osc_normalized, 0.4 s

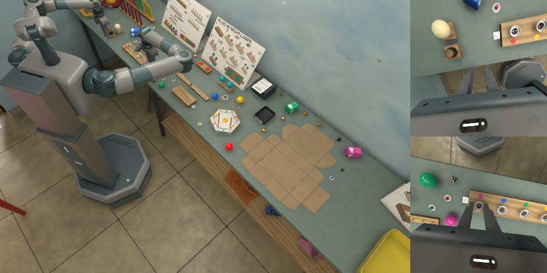R 557 -210 48, 0 0 -100, 46 89 0, 29. L 696 202 81, 0 0 -100, -53 -85 0, 29. Base. Camera -629 -972 1364, 50 16 -85, 32 -95 1

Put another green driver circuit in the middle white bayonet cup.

[-0.071, -0.032, 0.153, 0.003, -0.005, -0.207, 0.54, 0.000, 0.000, 0.000, 0.000, 0.000, 0.000, 0.54, 0.000, 0.000, 0.000]
